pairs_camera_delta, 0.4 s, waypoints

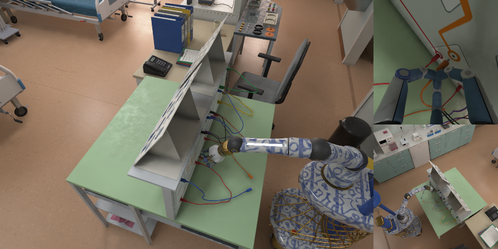R 101 185 1245, -48 38 79, -2 -91 42, 0, tips 0 -7 134, 6 3 131, -6 7 135. Base. Camera 1185, 0 -66 -75

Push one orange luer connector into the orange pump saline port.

position x=+0 y=-1 z=+0 grip=+5 thumb thumb_x=+0 thumb_y=+15 thumb_z=-12 index index_x=-14 index_y=-8 index_z=-12 middle middle_x=+18 middle_y=-14 middle_z=-19
